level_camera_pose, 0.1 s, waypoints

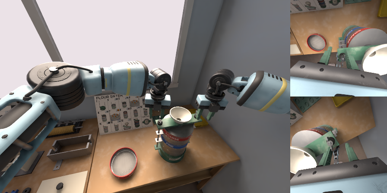R 294 381 362, 0 100 1, 100 0 -8, 43. L 57 382 369, 0 100 0, 99 0 -12, 43. Base. Camera 695, 0 57 82, 100 0 0
R574595340500600501600500492043 L514596342500600500599500488043 B500500500

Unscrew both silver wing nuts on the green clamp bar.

R580595346500600501599500488042 L508595338500600500599500488042
